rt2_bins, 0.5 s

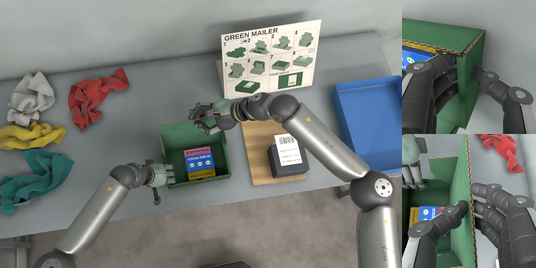R 734 27 271, 22 71 -67, 95 -1 31, 0, tips 0 -8 144, 23 11 146, 0 7 146, -23 3 144. L 627 162 55, 12 -37 -92, 6 93 -36, 5, tips 0 12 144, 23 -9 147, 0 -10 146, -23 -9 146. Base. Camera 351 95 1302, 31 -6 -95, -19 -98 0

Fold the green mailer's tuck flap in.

0 114 127 123 127 85 129 255 128 128 128 128 128 128 128 128 128 128 128 128 128 128 128 128 128 128 255 128 128 128 128 128 128 128 128 128 128 128 128 128 128 128
